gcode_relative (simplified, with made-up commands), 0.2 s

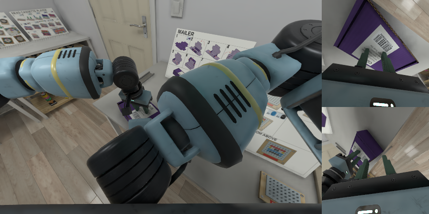R 368 44 140, 57 5 -82, -82 -8 -57, 40. L 532 84 79, 17 -8 -98, 34 94 -2, 36. Base. Camera 216 0 450, 67 0 -74, 0 -100 0

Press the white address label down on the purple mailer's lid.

T2 G91 G1 X0.0 Y-0.1 Z-4.0 A0.5 B0.1 C-0.5 S36.3
